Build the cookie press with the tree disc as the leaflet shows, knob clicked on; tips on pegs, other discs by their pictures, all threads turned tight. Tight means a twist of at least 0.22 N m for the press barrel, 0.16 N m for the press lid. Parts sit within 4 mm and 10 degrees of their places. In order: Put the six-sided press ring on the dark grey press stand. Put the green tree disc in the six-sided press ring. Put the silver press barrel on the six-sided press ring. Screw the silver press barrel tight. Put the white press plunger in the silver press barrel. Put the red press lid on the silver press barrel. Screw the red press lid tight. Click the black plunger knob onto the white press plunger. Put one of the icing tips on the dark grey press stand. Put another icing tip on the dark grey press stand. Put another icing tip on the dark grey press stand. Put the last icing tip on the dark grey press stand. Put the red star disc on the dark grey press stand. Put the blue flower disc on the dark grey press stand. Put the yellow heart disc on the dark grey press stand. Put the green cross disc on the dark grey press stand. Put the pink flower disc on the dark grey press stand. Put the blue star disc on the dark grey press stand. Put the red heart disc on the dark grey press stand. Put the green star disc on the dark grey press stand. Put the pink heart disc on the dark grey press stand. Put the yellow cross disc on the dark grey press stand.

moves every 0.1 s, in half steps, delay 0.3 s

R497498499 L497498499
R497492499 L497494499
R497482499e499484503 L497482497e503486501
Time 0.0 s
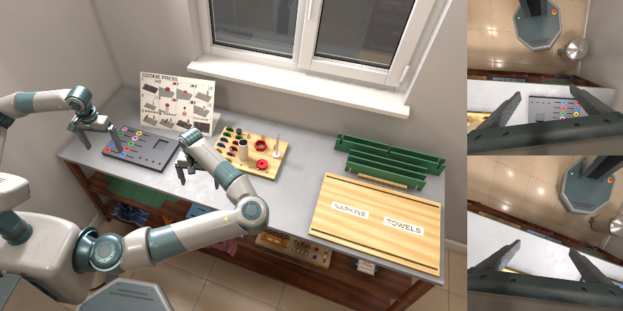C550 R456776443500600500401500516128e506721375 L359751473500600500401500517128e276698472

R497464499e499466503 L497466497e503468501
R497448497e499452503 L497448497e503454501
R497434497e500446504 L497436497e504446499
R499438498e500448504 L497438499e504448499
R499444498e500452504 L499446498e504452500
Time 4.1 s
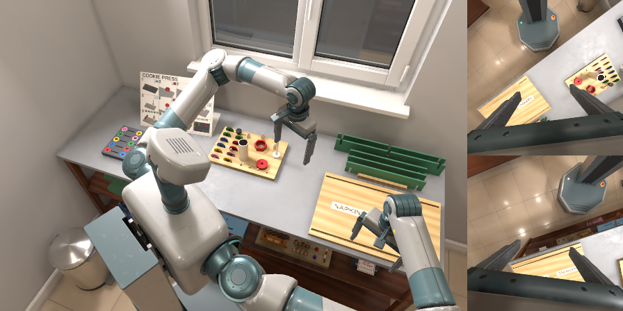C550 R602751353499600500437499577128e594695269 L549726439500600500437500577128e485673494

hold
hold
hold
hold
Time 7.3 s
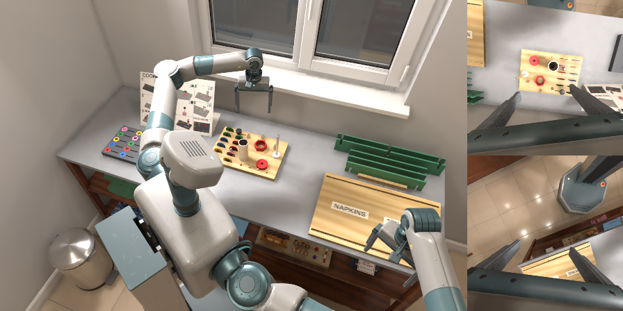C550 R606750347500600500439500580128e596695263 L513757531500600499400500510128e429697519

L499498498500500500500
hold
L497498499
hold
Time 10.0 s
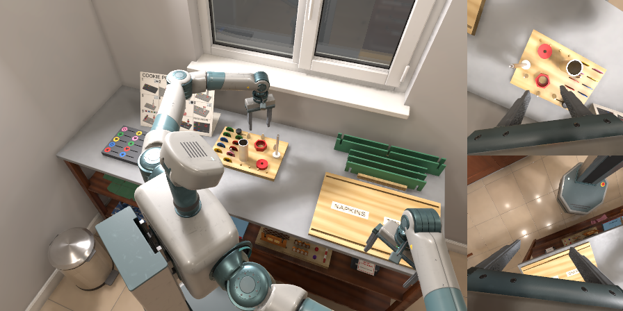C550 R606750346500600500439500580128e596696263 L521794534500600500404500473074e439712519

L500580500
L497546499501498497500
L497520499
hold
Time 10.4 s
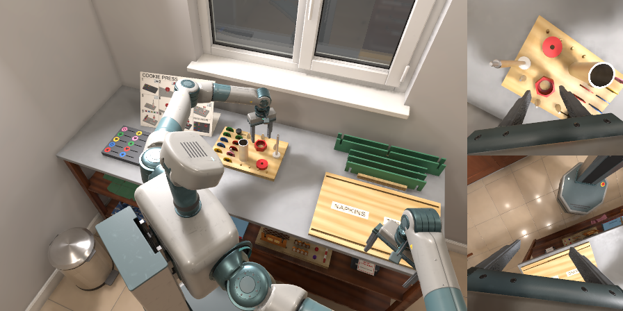C550 R606750347500600500439500580128e596696263 L523812535499600500405499468074e442720518

hold
hold
hold
hold
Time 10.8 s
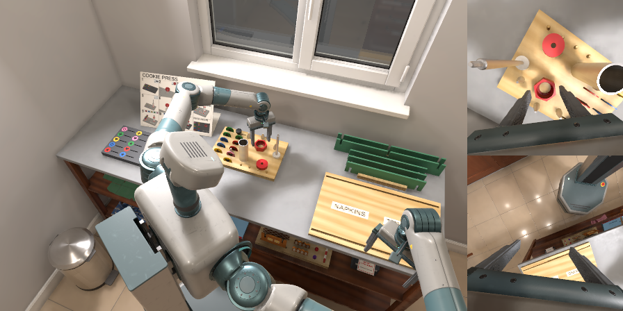C550 R606750346500600500439500580128e596696263 L523816535500600500406501467074e443723518

L500498500
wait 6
L497510499
L497522499498500501500
L497530499
L497528499
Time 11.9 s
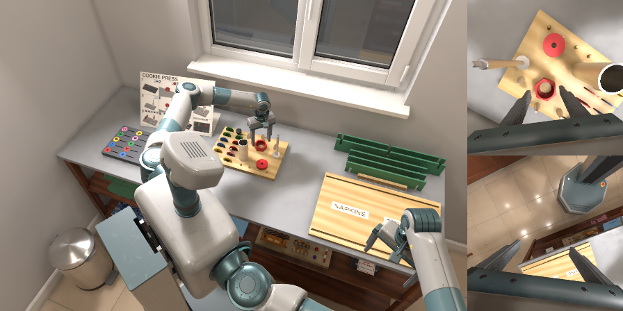C550 R606750346500600500439500580128e596696263 L523816535500600500406501467074e443723518

hold
L497508499
hold
hold
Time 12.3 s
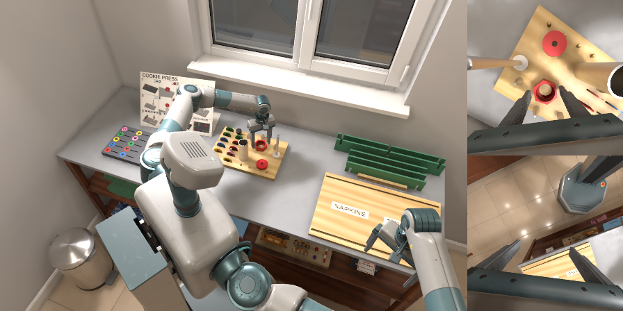C550 R606751347500600500439500580128e596696263 L523821535500600499406500467074e444725517

L499498498500500500460
L499498498500500500460
L497496499500500500460
L498496501500500500490
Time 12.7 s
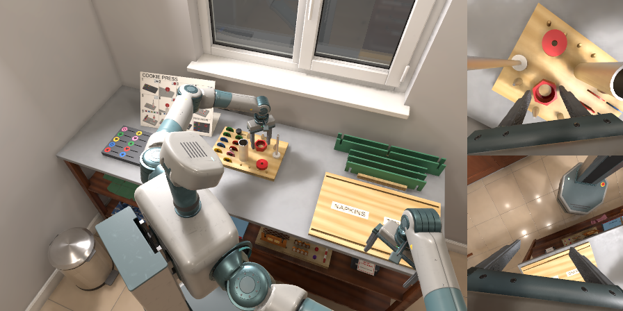C550 R606750346500600500439500580128e596696263 L523822535500600500406500467059e444726517

L498496501500500500490
L499498498500500500490
L499498498
hold
hold
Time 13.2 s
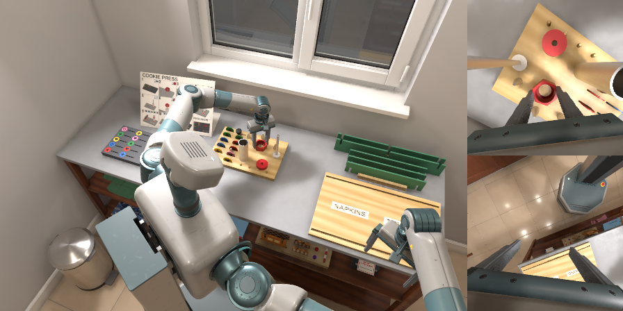C550 R606750346500600500439500580128e596696263 L523822535500600499406500467057e444726517

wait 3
L496470500
L487444501
L460424502502498499500
L429426504500494500500e429456510
L400446506500492500500
L381472507498492501500
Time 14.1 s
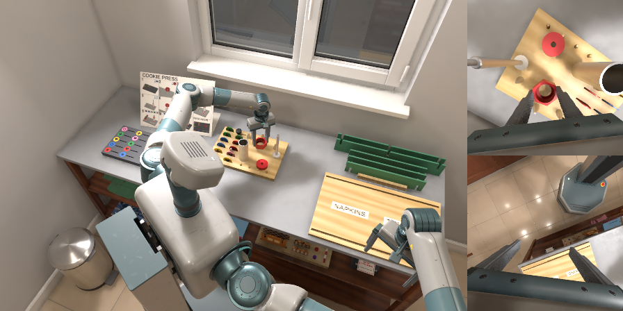C550 R606751347500600500439500580128e596696263 L522816535500600500406500467057e443724517

L371492509498492501500
L371498509498490501500
L371498509498490501500
L370498507500490500500
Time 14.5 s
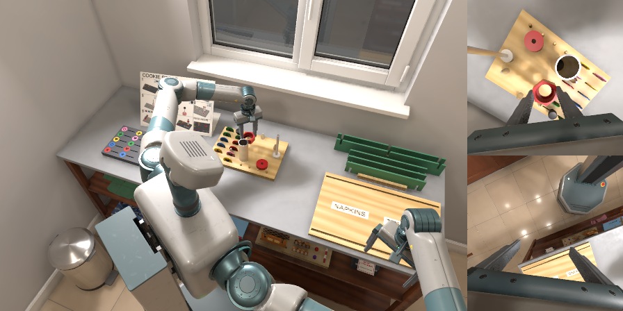C550 R606750346500600500439500580128e596695263 L504807536500600501407500463057e426717519

L370498507501490502500
L370498507501490502500
L371498509500492500500
L371498509500492500500
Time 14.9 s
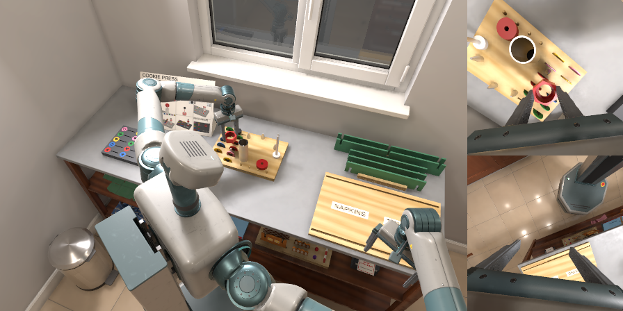C550 R606750347500600500439500580128e596695263 L481807538501600500410501457057e405715516

L371498509500490500500
L370498507499490503500
L370498507498490501500
L372496506500490500500
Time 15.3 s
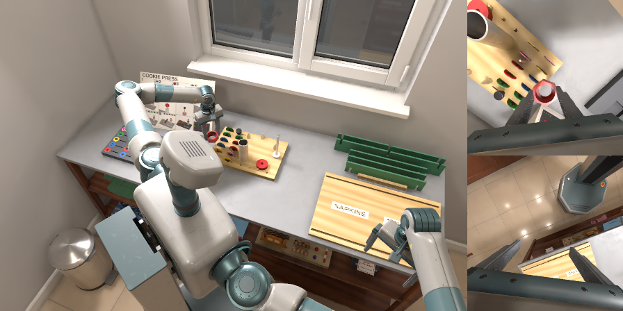C550 R606750347500600500439500580128e596695263 L458808540500600501412501452057e386713509

L372496508500490500500
Re501498504 L372496508501492502500e430484445
L371498509501492502500e433486449
L370498507501490502500e438488444
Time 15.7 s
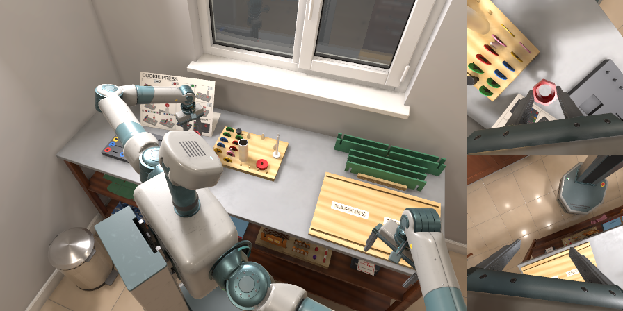C550 R606750347500600500439500580128e596695263 L432807542500600500416500446057e366708498

L370498507500490500500
L374502507500490500500
L391518507500492500500
L414538505501494502500
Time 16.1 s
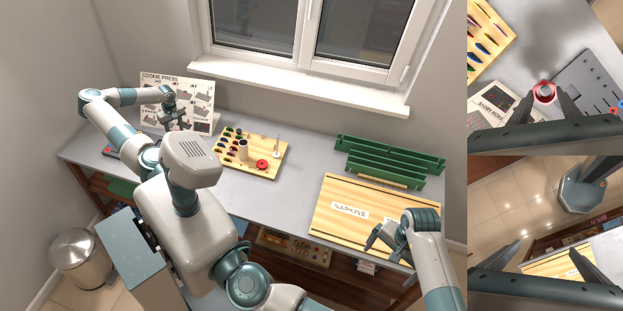C550 R606750347500600500439500580128e596695263 L409807543500600500419500442057e355705488

L447552501
L472554500
L489538500
hold
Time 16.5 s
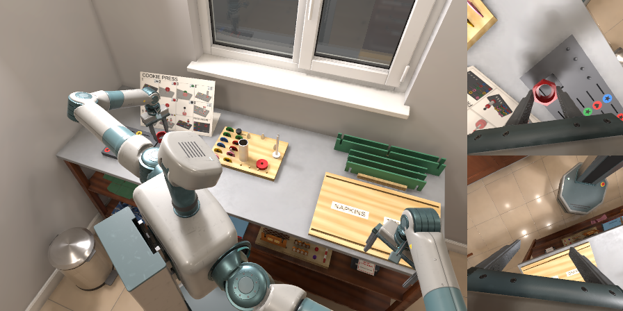C550 R606750347500600500439500580128e596695263 L394812544500600500421500439057e351704483

hold
hold
hold
hold
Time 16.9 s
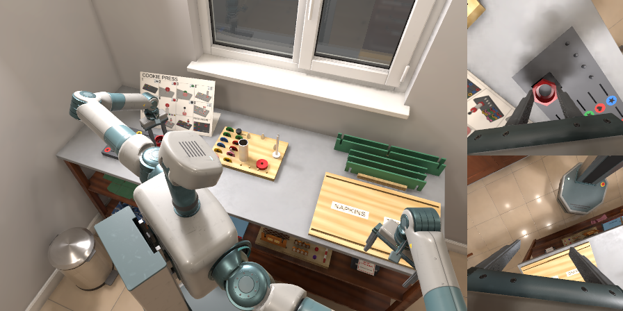C550 R606750347500600500439500579128e596695263 L392818545499600500421500439057e353704485

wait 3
L502500495501496497500
L504504494501492497500
L502512495
L501518497
L499522498
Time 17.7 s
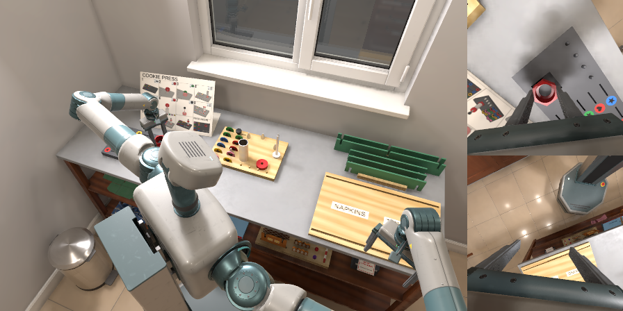C550 R606750347500600500439500580128e596695263 L392819544500600500422500437057e352704485

L499520498
L499520498500500500500
hold
hold
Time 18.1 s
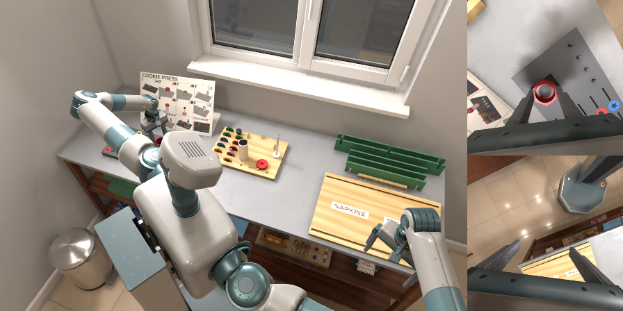C550 R606750346500600500439500579128e596695263 L392821544501600501423501436057e353705486

hold
L499508498e498508501
L499496498
L499486498
L499480498
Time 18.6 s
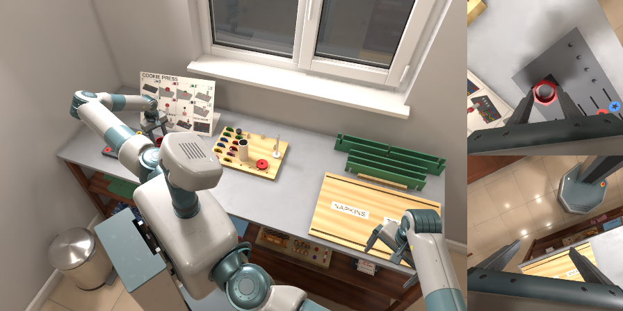C550 R606751346500600500439500579128e596695263 L392821544501600501424502436057e353705486

L499478496
hold
hold
hold
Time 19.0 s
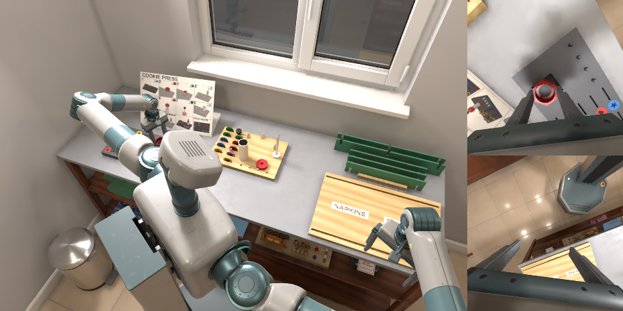C550 R606750347500600500439500580128e596695263 L392819544501600500423501436057e352705485

hold
hold
hold
hold
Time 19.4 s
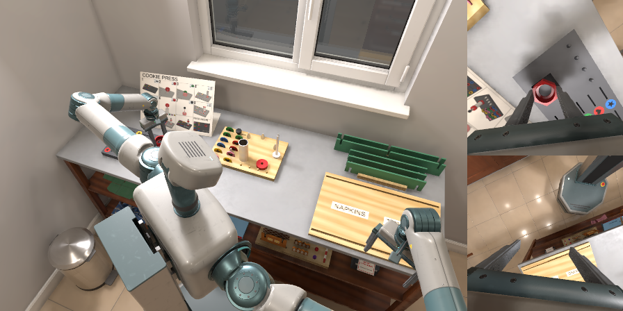C550 R606750347500600500439500580128e596695263 L392818544501600500423501436057e352705484

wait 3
L500502500500502500500
L501506502
L500514500498502501500
L499520498
L499522498
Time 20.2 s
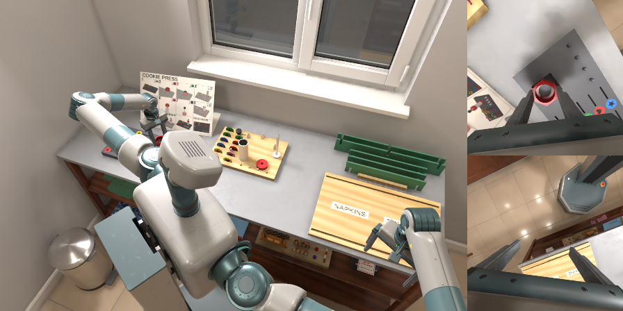C550 R606750347500600500439500580128e596695263 L392819544501600500423501436057e352705484

L499520498
L497520499500500500500
hold
L497520499
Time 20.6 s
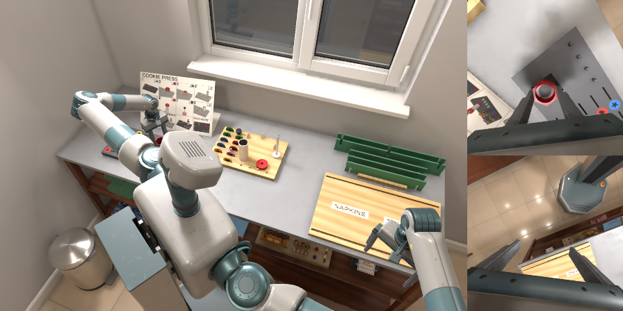C550 R606750346500600500439500579128e596695263 L392821544501600500423501437057e354705486

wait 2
L497510499
L497498499
L499488498
L499480498
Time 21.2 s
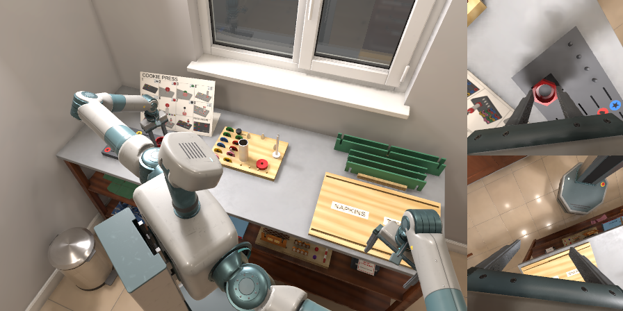C550 R606751346500600500439500580128e596695263 L392821544501600500423501436057e354705486

L499480498
L499486496
hold
hold
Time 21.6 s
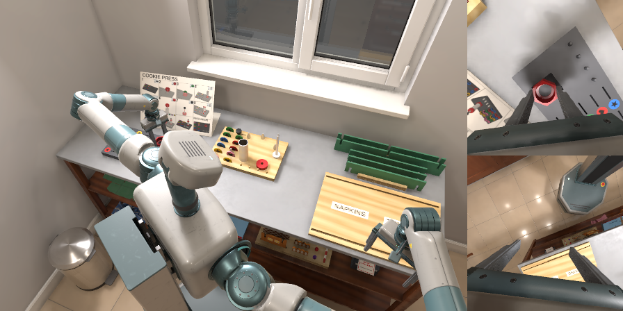C550 R606750347500600500439500580128e596695263 L392819545500600499423500437057e353705485

hold
hold
hold
hold
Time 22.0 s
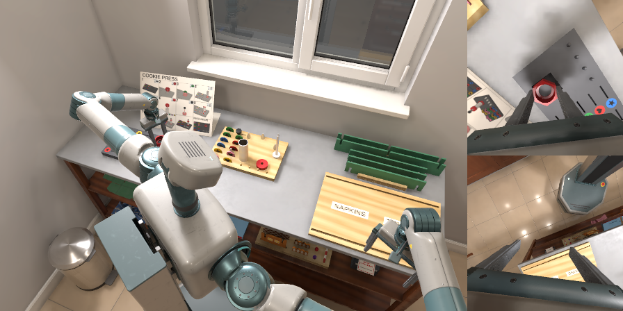C550 R606750347500600500439500580128e596695263 L392818544500600500423500437057e353705485

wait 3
L500500496500504500500
L500504496500506500500
L500512496500506500500
L499518498
L499522498
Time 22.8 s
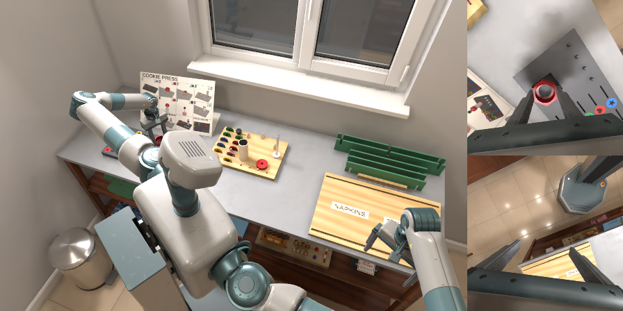C550 R606750347500600500439500580128e596695263 L392819544500600500422500437057e353705485

L499522498
L499520496
hold
hold
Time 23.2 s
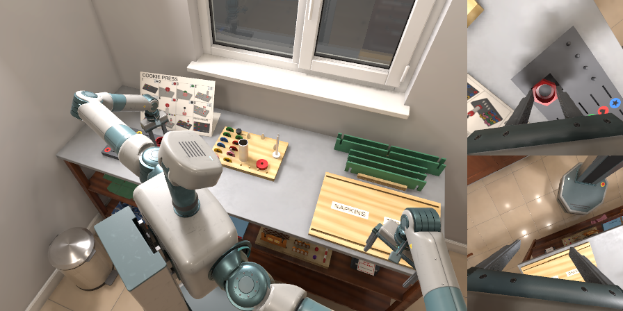C550 R606750347500600500439500579128e596695263 L392821544501600500421500439057e354705486

hold
hold
L499508496
L499496496
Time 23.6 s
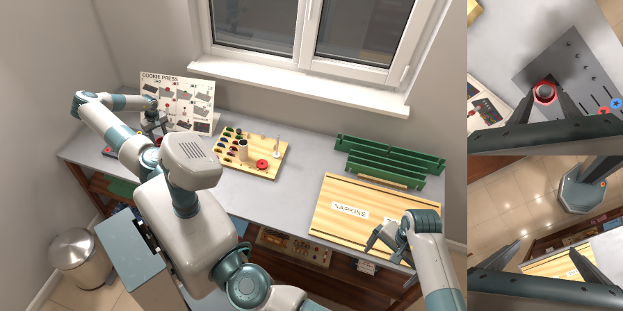C550 R606751346500600500439500579128e596695263 L392821544501600500421501439057e354705486

L499488496e494504496
L499480496
L499478496
hold
L499494498
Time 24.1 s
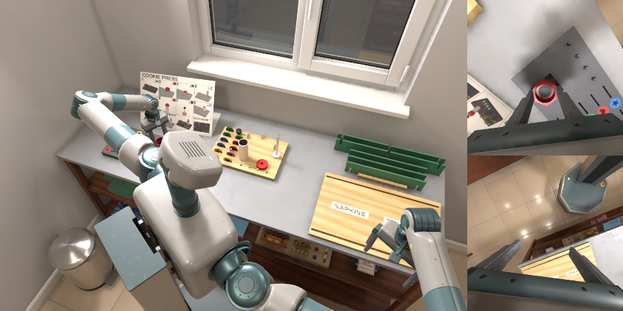C550 R606750347500600500439500580128e596695263 L392820544500600499421500439057e353705485

hold
hold
hold
hold
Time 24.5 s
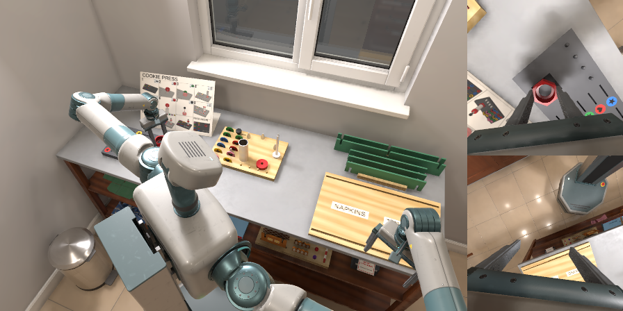C550 R606750346500600500439500580128e596695263 L392818544500600500421500439057e352705485

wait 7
L500500500
L501504502499500498500
L501512502
L501518502
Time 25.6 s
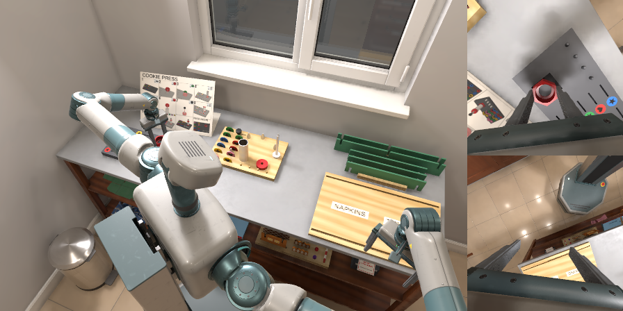C550 R606750347500600500439500580128e596695263 L392818544500600499421500439057e352705485

L500522500
L499520498
L499520496
hold
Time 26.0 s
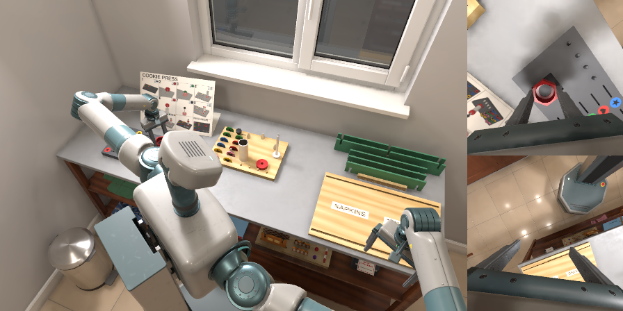C550 R606750347500600500439500580128e596695263 L392821545501600499421500439057e353705486

hold
hold
hold
L499506498
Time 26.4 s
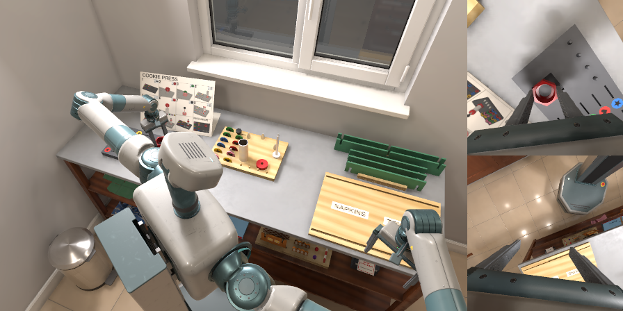C550 R606751346500600500439500579128e596695263 L392821545502600501421502439057e354705486

L497494499
L499484498
L499476498
hold
L499486496
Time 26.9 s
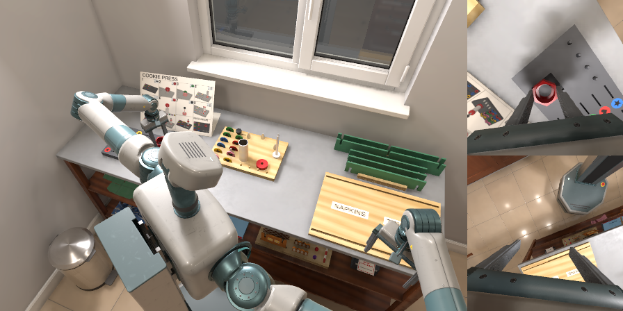C550 R606751346500600500439500580128e596695263 L392821545501600500421501439057e354705486

hold
hold
L499498498
hold
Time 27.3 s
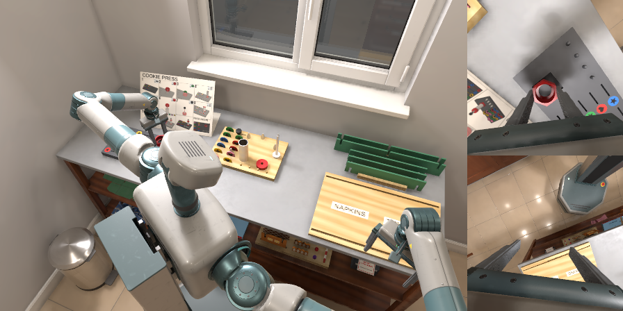C550 R606750347500600500439500580128e596695263 L392818545501600499421500439057e353705485

hold
hold
hold
L496484491
L494476485
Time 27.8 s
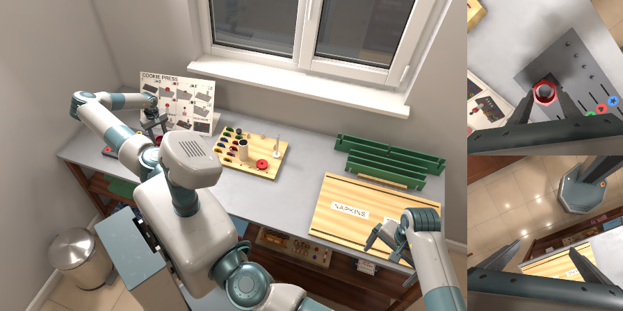C550 R606750347500600500439500580128e596695263 L392818545501600499421500439057e353705485

L494488483
L497510486498500501500
L499516492
L499510498
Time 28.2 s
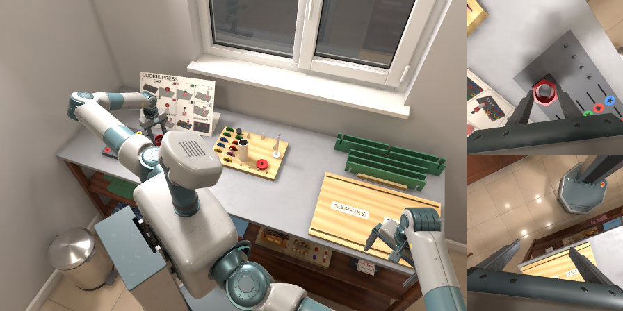C550 R606750347500600500439500579128e596695263 L392816543501600499421501439057e351704483

Le501506502
L499498498
hold
hold
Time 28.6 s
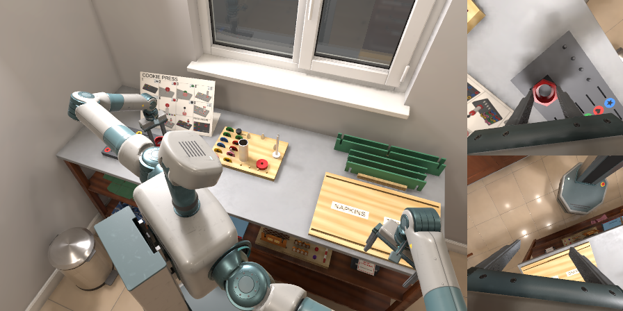C550 R606750347500600500439500580128e596695263 L392818542501600498421499439057e352704484

hold
hold
hold
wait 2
L499500498502498499500
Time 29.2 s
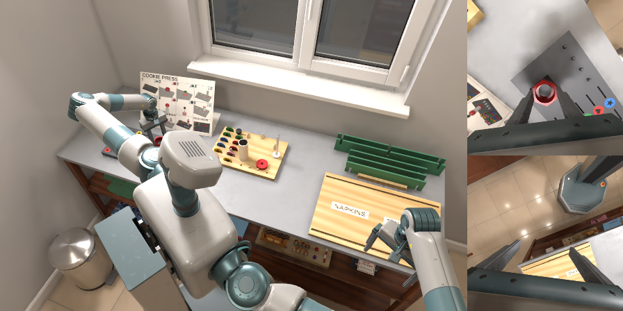C550 R606750347500600500439500580128e596695263 L392818542501600498421500439057e352705484

L500504500
L499512498
L499518498
L499522498
L499522498
L499514498
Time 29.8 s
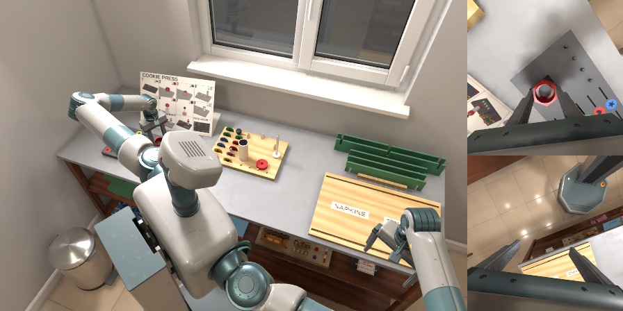C550 R606750347500600500439500580128e596695263 L392820542501600499421500438057e352705484

hold
hold
hold
hold
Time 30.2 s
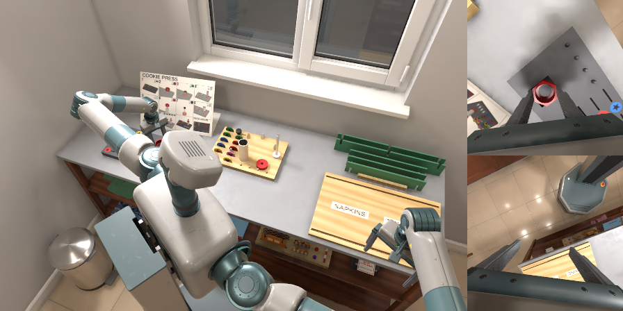C550 R606750347500600500439500580128e596695263 L391824542501600499421500438057e353705486

hold
L501498497
hold
L501498497
hold
hold
L501498497500500500515
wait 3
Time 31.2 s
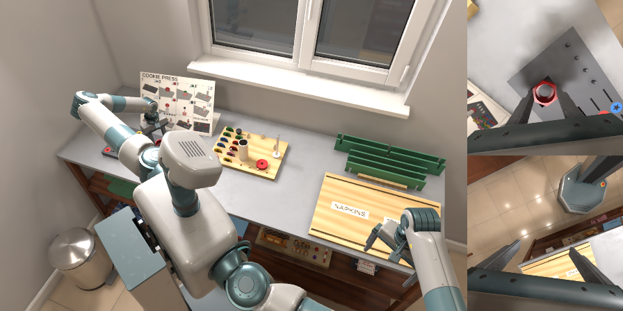C550 R606750347500600500439500580128e596695263 L392824542501600499421500438058e353705486

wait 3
L502468499
L508440499500498500494
L536422503500494500500e489496489
L567426508500488500491e507502506
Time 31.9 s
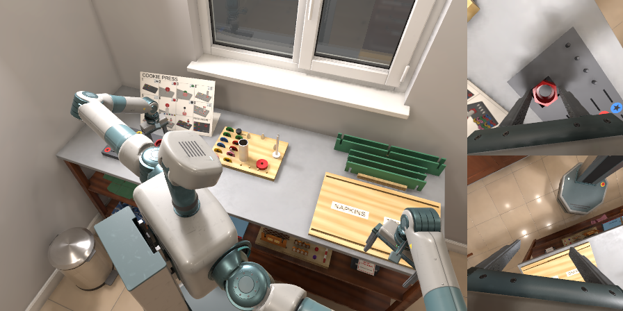C550 R606750347500600500439500580128e596695263 L392823542501600499421500438072e353705486

L602448514500482500500e533512535
L619470519501478502493e552516551
L627484520501478502500
L629486519500478500493
